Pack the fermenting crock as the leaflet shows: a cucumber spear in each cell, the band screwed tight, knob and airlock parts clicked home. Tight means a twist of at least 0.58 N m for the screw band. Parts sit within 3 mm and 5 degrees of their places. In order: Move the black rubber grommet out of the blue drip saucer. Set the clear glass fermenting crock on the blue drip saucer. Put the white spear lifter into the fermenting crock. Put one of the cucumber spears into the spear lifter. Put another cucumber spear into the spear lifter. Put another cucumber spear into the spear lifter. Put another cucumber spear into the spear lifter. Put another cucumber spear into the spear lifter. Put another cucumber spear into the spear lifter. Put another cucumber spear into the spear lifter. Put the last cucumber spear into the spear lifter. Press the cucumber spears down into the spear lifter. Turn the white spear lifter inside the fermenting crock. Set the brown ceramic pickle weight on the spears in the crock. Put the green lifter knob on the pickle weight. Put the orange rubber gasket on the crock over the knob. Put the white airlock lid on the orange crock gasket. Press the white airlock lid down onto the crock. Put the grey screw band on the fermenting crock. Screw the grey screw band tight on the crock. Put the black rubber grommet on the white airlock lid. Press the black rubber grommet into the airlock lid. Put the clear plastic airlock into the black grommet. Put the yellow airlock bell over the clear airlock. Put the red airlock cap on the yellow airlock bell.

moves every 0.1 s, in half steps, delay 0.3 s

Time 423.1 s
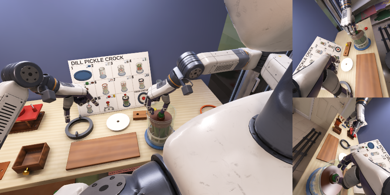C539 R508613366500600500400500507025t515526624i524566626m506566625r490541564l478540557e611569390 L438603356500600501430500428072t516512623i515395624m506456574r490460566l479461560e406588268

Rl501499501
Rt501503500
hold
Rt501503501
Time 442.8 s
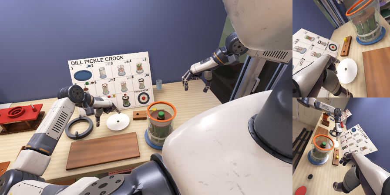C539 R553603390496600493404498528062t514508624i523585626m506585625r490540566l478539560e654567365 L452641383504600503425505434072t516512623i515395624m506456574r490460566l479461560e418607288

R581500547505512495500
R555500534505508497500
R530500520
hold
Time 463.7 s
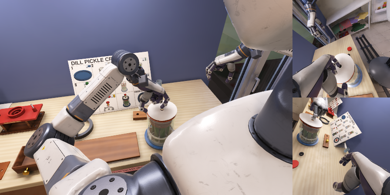C539 R581603407500600500409500541062t514508624i523585626m506585625r490540566l478539560e666565347 L504608362495598482410488458036t515488612i515418613m506457574r490460566l478461559e429597317

L505516497
L505520497
L502516499
L500510500
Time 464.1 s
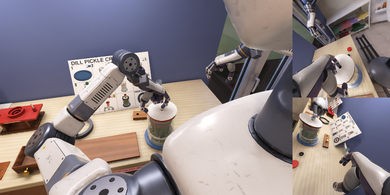C539 R581603407500600500409500541062t514508624i523585626m506585625r490540566l478539560e666565347 L505609362495598482410488458036t515488612i515418613m506457574r490460566l478461559e430597317

L498510500
L496510501
L494508501
L493508502i499498502
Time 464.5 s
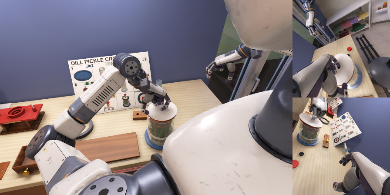C539 R581603407500600500409500541062t514508624i523585626m506585625r490540566l478539560e666565347 L506611361496598483410489458036t515488612i515419612m506457574r490460566l478461559e430599316

L491508502
L491508502
L493506502
hold
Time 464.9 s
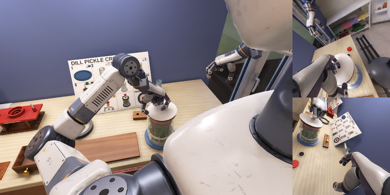C539 R581603407500600500409500541062t514508624i523585626m506585625r490540566l478539560e666565347 L505611362496598483410490458036t515488612i516418612m506457574r490460566l478461559e429599316

hold
L500494500
L500488500
L500488500
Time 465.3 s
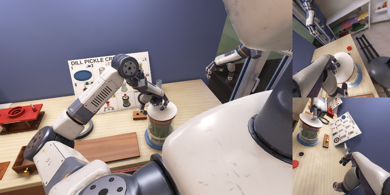C539 R581603407500600500409500541062t514508624i523585626m506585625r490540566l478539560e666565347 L504611362496598483410489458037t515488612i515418614m506457574r490460566l478461559e429599315

Li500501499
hold
hold
hold
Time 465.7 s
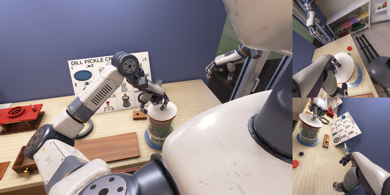C539 R581603407500600500409500541062t514508624i523585626m506585625r490540566l478539560e666565347 L504610362495598482410488458037t515488612i515417614m506457574r490460566l478461559e429598316

L502504500
L502508500
L502510500
L500508500
hold
L500502500
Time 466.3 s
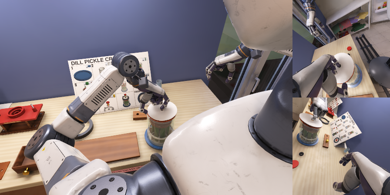C539 R581603407500600500409500541062t514508624i523585626m506585625r490540566l478539560e666565347 L504610362495598482410488458036t515488612i515418613m506457574r490460566l478461559e429598316

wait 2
L498502500
L496502501i501499500
hold
L495502503
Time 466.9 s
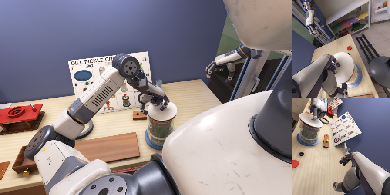C539 R581603407500600500409500541062t514508624i523585626m506585625r490540566l478539560e666565347 L504611362495598482410488458036t515488612i515418613m506457574r490460566l478461559e429599316

L493502502i500500501
hold
L496500501
hold
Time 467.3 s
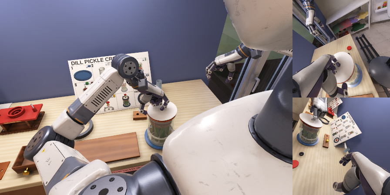C539 R581603407500600500409500541062t514508624i523585626m506585625r490540566l478539560e666565347 L504612362496598482410488458037t515488612i516417613m506457574r490460566l478461559e429599315

Li499501499
L500500500
hold
hold
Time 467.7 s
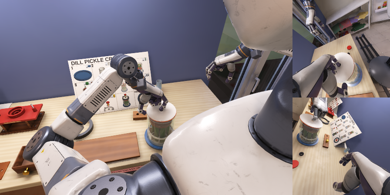C539 R581603407500600500409500541062t514508624i523585626m506585625r490540566l478539560e666565347 L503612362496598482410488458037t515488612i515417614m506457574r490460566l478461559e429599315

hold
L500498500
L500488500i501500500
L494478501
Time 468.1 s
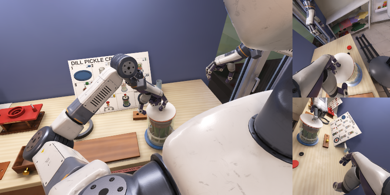C539 R581603407500600500409500541062t514508624i523585626m506585625r490540566l478539560e666565347 L503612362495598482410488458036t515488612i515418613m506457574r490460566l478461559e429599315

L467474502502502500500
L435478503504506499500
L403490503505508497500
L382502504505510497500
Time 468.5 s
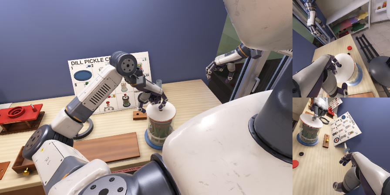C539 R581603407500600500409500541062t514508624i523585626m506585625r490540566l478539560e666565347 L502609362495598483410488458036t515488612i515418613m506457574r490460566l478461559e429598315

L373514506507510498500i499500500
L373524506507510498500
L377538505507510498500
L381546506507510498500
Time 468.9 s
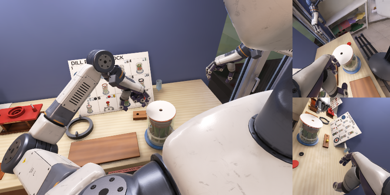C539 R581603407500600500409500541062t514508624i523585626m506585625r490540566l478539560e666565347 L482607363496599486407491463036t515488612i516418613m506457574r490460566l478461559e421596307

L381552506507510498500
L383554506506510499500
L384554504506510499500
L384554504506510499500
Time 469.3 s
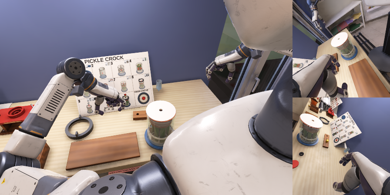C539 R581603407500600500409500541062t514508624i523585626m506585625r490540566l478539560e666565347 L458615365498600492405495469036t515488612i515418613m506457574r490460566l478461559e415597294

L383554506507510498500
L385554507507510498500
L398550506506510499500e499490506
L415544504506508501500
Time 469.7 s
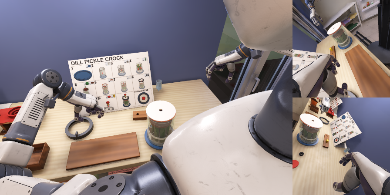C539 R581603407500600500409500541062t514508624i523585626m506585625r490540566l478539560e666565347 L435626366499600496403498475036t515488612i515418613m506457574r490460566l478461559e413598288

L448538502
L477532503502502500500
L496520501
hold
